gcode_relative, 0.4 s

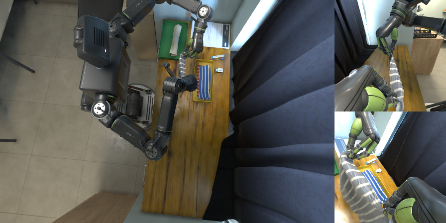R 438 -35 1072, -7 8 -99, 86 51 -2, 0, tips 14 41 124, 21 50 126, 3 51 127, -12 47 122, -27 49 109. L 427 145 1063, -52 -25 -82, -33 94 -7, 0, tips 13 -39 125, 19 -48 125, 5 -49 125, -13 -47 122, -28 -49 109. Base. Camera 367 -360 1922, -2 20 -98, 100 8 0

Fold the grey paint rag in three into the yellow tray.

T1 G91 G1 X-0.8 Y-9.8 Z14.6 A-9.3 B-6.0 C-0.8 S0.0
T2 G91 G1 X4.3 Y-11.8 Z-13.8 A-0.8 B10.0 C9.3 S0.0
